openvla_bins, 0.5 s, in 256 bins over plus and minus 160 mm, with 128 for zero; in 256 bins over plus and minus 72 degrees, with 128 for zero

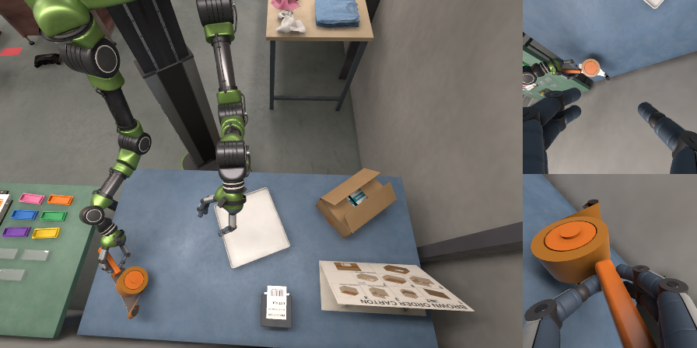R -598 384 967, 9 99 -7, -66 1 -75, 17, tips 0 -18 144, 12 15 146, -12 18 146. L -150 148 731, -53 68 50, 69 69 -21, 67, tips 0 42 146, 12 -42 147, -12 -42 147. Base. Camera 1910, -3 -42 -91

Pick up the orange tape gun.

163 123 156 135 166 135 4 128 128 128 128 128 128 128 128 128 128 128 128 128 128 128 136 128 128 128 128 128 128 128 128 128 128 128 128
